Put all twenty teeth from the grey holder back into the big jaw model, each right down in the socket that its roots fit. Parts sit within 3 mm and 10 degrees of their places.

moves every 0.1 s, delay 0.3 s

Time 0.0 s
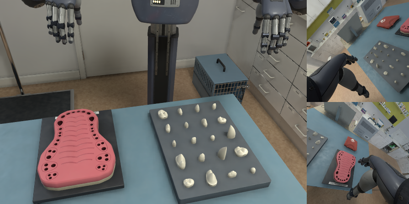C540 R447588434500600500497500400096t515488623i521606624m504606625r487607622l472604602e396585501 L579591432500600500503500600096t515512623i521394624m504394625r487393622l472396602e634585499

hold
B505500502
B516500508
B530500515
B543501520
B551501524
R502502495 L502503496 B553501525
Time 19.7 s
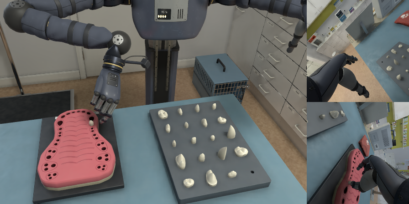C540 R471644409458590490522500402026t515519625i515574626m506544571r490542564l478541557e406588450 L596591404500600500491500600096t515512623i521394624m504394625r487393622l472396602e643586476

R559499488501501492500r500499501
R559500488501500492500r500499501l501500501
R559500488501500492500e548505482
R559499488501501492500r500500501l501500501e548502485
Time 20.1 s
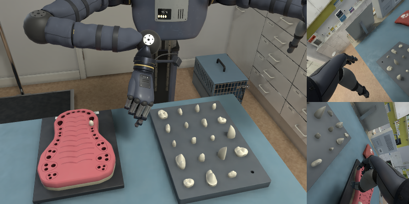C540 R498643404468595494520500402025t515519625i515575626m506544574r490541565l478540558e427590436 L597591404500600500491500600096t515512623i521394624m504394625r487393622l472396602e643586477

R559499488501501492500r500500501
R559500488501501492500l500499500
R559500488501501491500
R559500488500500491500e547504499
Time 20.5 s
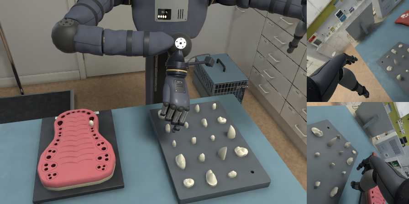C540 R525643399479598497519501402025t515519625i515575626m506544574r490541566l479540559e449592430 L597591404500600500491500600096t515512623i521394624m504394625r487393622l472396602e643586476

R557500488500500492500e546503502
R551501490500501493500e544502504
R544503491500501494500
R534503492500500495500
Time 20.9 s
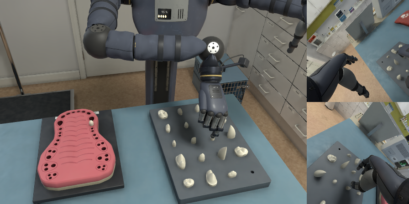C540 R552643394491600499518501402025t515519625i515575626m506544574r490540566l479539559e471594430 L597591404500600500491500600096t515512623i521394624m504394625r487393622l472396602e643585477

R524503494500500495500
R513505496
R505506498
R501504499
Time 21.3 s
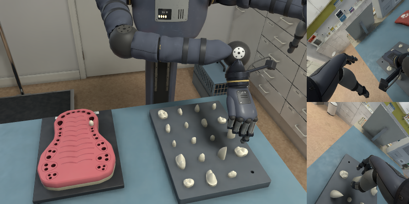C540 R567644392498600500517501402025t515519625i515575626m506544574r490540566l479539559e483595432 L597591404500600500491500600096t515512623i521394624m504394625r487393622l472396602e643586476

hold
hold
hold
hold
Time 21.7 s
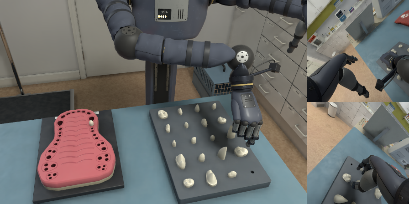C540 R570646391500600500517500401025t515519625i515575626m506544574r490540566l479539559e486597433 L597591404500600500491500600096t515512623i521394624m504394625r487393622l472396602e643586476

R500506500t500501500i500499500
R500513500
R500521501
R501525501
R501524500
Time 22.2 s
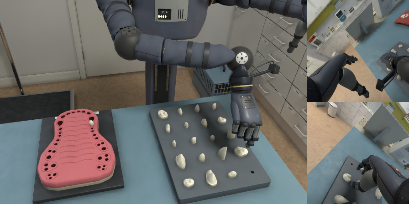C540 R570649391500600500517500401025t515519625i515574626m506544574r490540566l479539559e486598434 L597591404500600500491500600096t515512623i521394624m504394625r487393622l472396602e643586477

R500520500e500507503
R500514500500499499500
R499509500
R499506500
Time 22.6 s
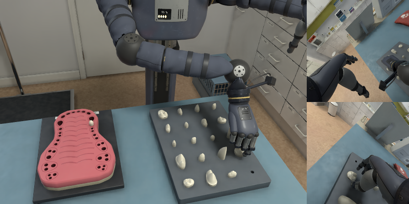C540 R570659391500600500517500402024t515520625i515574626m506544574r490540566l479539559e487603435 L597591404500600500491500600096t515512623i521394624m504394625r487393622l472396602e643585477

R500503500
hold
Rt500500499
hold
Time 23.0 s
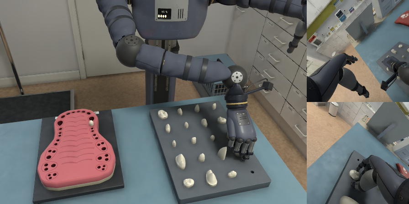C540 R570662391500600500518500402024t515520625i515574626m506544574r490540566l479539559e487604435 L596591404500600500491500600096t515512623i521394624m504394625r487393622l472396602e643585477

hold
Rt500504500i500495500
R499500500500501501500
Ri500494500
Rt500504500i500494500
Ri500494500
R500501501t500504500i500493499
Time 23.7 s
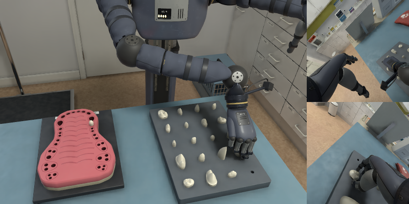C540 R570662391500600500517500401019t515523624i515570626m506544574r490540566l479539559e487604435 L597591404500600500491500600096t515512623i521394624m504394625r487393622l472396602e643585477

Rt500502500i500495499
Rt500506499i501492498m500500497r500500497l500501498
Rt500507498l501500497
Rt500509498i501491498m500500497r500500497l501501497
R500499500m500500497r500500497l501501498
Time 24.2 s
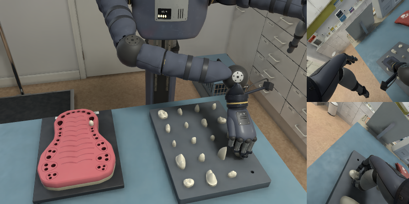C540 R570662391500600500517500401016t515525625i515567626m506544574r490540566l479539559e487604435 L597591404500600500491500600096t515512623i521394624m504394625r487393622l472396602e643585477

R500497500m500500497r500500497l500500498
R500493500m500500497r500500497l500500498
R500488500
R500484500t501508499m500500497r500501498l500501498
